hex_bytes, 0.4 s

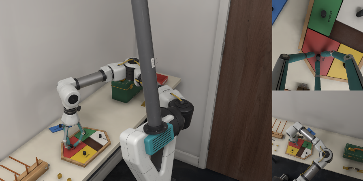R -320 1033 1224, -9 100 2, 67 7 -74, 22, tips 0 -17 199, 15 9 199, -15 9 199. Base. Camera 1861, 0 51 86, 100 0 0

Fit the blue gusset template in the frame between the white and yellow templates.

8B252C6FA8357DA9C0D598008008007EF7F5802800800800800800800
